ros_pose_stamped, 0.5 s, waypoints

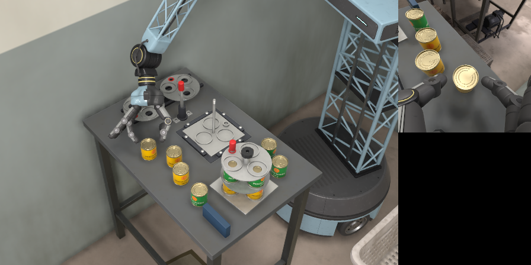R 909 56 74, 26 67 -70, 93 -37 -1, 66, tips 0 -46 176, 30 122 159, 0 43 178, -30 122 159. Base. Camera 1225 1204 1324, -28 -63 -72, -91 41 0
pose: {position: {x: 0.9085, y: 0.0560, z: 0.0743}, orientation: {x: -0.764, y: -0.514, z: -0.321, w: 0.221}}
gripper: {position: 0.0656}
thumb: {thumb_x: 0.0000, thumb_y: -0.0462, thumb_z: 0.1760}
index: {index_x: 0.0303, index_y: 0.1224, index_z: 0.1591}
middle: {middle_x: 0.0000, middle_y: 0.0427, middle_z: 0.1778}
ring: {ring_x: -0.0303, ring_y: 0.1224, ring_z: 0.1591}
base: {forward: 0.0000, left: 0.0000, turn_left: 0.000}

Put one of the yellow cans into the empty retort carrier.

pose: {position: {x: 0.9135, y: 0.0662, z: 0.0545}, orientation: {x: -0.765, y: -0.513, z: -0.323, w: 0.220}}
gripper: {position: 0.0660}
thumb: {thumb_x: 0.0000, thumb_y: -0.0459, thumb_z: 0.1760}
index: {index_x: 0.0303, index_y: 0.1255, index_z: 0.1569}
middle: {middle_x: 0.0000, middle_y: 0.0434, middle_z: 0.1780}
ring: {ring_x: -0.0303, ring_y: 0.1254, ring_z: 0.1569}
base: {forward: 0.0007, left: 0.0000, turn_left: -0.001}
